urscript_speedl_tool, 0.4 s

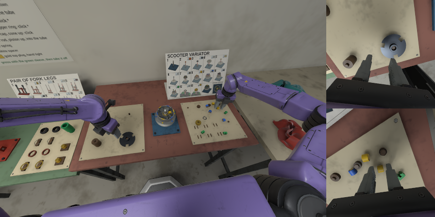R 365 578 458, 0 100 0, 98 0 -19, 28. L -239 503 233, 0 100 2, 93 0 -37, 42. Base. Head -9 53. Camera 604, 0 79 61, 100 0 0

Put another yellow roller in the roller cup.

speedl(in_tool([-0.001, 0.000, 0.000, 0.00, 0.02, 0.00]), a=5) # right
rq_move(255) # right
speedl(in_tool([0.000, 0.000, 0.000, 0.00, 0.00, 0.00]), a=5) # left
rq_move(142) # left
set_base([0.000, 0.000, 0.000])
set_head([0.00, 0.00])
